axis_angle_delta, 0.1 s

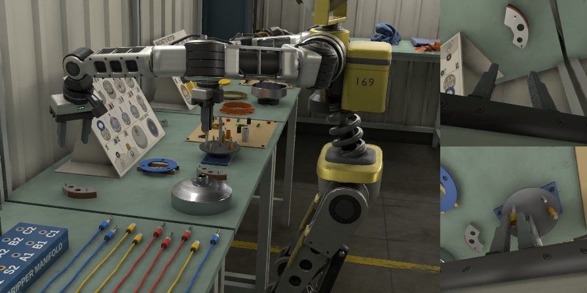R 370 14 94, 0 0 -100, -17 -99 0, 12. L 598 382 137, 26 -21 -94, 63 78 0, 48. Base. Camera -89 1574 560, 25 -92 -31, -96 -27 3

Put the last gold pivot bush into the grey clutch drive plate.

right position: 0.0 0.0 -0.6; rotation: 0.68 0.71 -0.21 0.1; gripper: 0.0
base: 0.0 0.0 0.0
